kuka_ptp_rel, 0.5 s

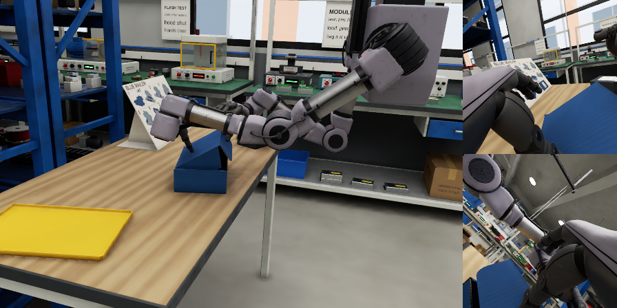R joints 5 -1 118 80 -72 -68, 478 -23 186, 40 72 -56, 5 60 80, 95, tips 15 -9 122, 25 101 126, 5 101 126, -16 101 122, -39 98 105. L joints 45 -6 58 68 -86 -46, 612 -18 146, -24 -64 -73, -45 74 -51, 93, tips 15 7 124, 25 -101 125, 5 -101 125, -16 -101 122, -39 -97 106. Torso joints 444. Base. Camera 316 1220 498, 11 -95 -30, -99 -13 4

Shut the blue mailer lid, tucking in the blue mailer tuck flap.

R: PTP_REL {A1 0.62, A2 0.56, A3 -2.53, A4 1.12, A5 0.57, A6 -1.93}
R: GRIP(96.0)
L: PTP_REL {A1 -0.52, A2 -0.15, A3 0.18, A4 -0.14, A5 0.15, A6 -0.30}
L: GRIP(94.3)
L: SET_thumb({thumb_x -0.6, thumb_y 1.0, thumb_z 0.0})
